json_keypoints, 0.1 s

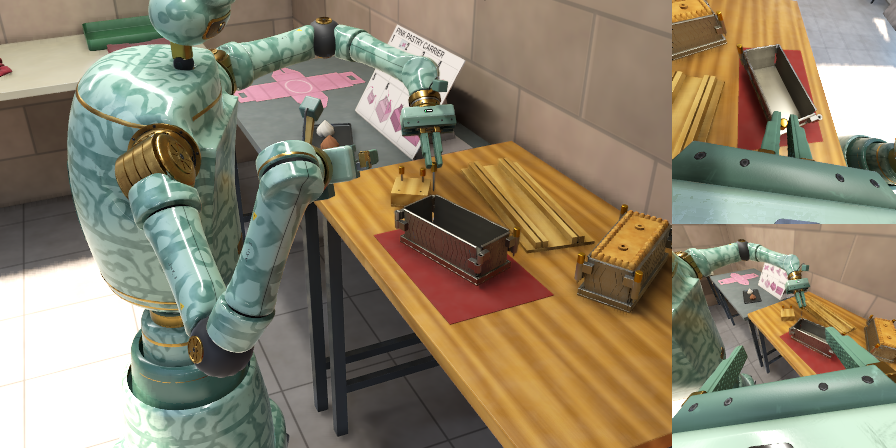R 375 -279 333, 23 91 -35, 96 -16 22, 110. L 565 93 157, 9 -75 -66, -99 -11 -1, 11. Base. Camera 423 -1275 799, -4 87 -50, 100 3 -4
{"right": {"points": [347.3, -387.8, 374.5, 312.9, -268.0, 318.7, 437.9, -289.4, 347.3]}, "left": {"points": [554.0, 182.9, 236.1, 549.6, 91.6, 156.8, 580.2, 95.1, 157.1]}, "base": [0.0, 0.0, 0.000]}

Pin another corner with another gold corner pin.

{"right": {"points": [347.3, -387.7, 374.5, 312.9, -268.0, 318.7, 437.9, -289.3, 347.4]}, "left": {"points": [553.4, 184.6, 229.8, 554.5, 93.3, 151.2, 574.5, 95.6, 151.4]}, "base": [-0.1, 0.0, 0.000]}
